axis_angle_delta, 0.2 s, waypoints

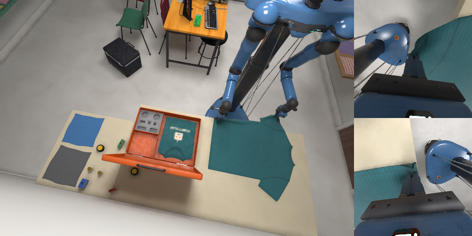R 371 -254 40, -1 0 -100, -100 0 1, 4. L 258 244 64, 0 0 -100, 100 0 0, 3. Base. Camera 1086 -560 1377, -43 -3 -90, -18 98 5

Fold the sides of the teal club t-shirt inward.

right position: 0.2 0.0 0.5; gripper: 0.0
left position: 0.7 0.0 1.3; rotation: -0.07 0.91 -0.41 0.1; gripper: 0.1
base: 0.0 0.0 0.0
